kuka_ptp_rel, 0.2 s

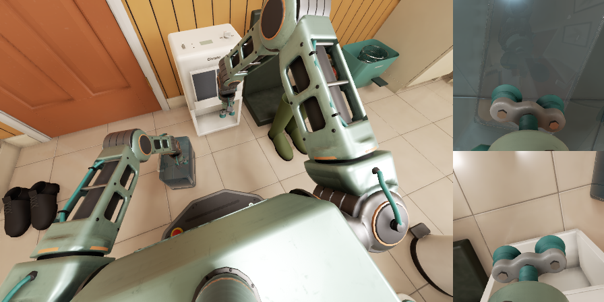R joints 121 2 12 87 13 -33 -3, 601 -206 333, 0 0 -100, 0 100 0, 40. L joints 81 -13 4 56 7 -26 -3, 567 105 58, -1 0 -100, 22 98 0, 40. Torso joints 124. Camera 111 -22 907, 45 -17 -88, -34 -94 0

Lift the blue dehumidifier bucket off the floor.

L: PTP_REL {A1 -6.38, A2 0.00, A3 -1.41, A4 -8.60, A5 0.14, A6 -2.36, A7 -0.65}
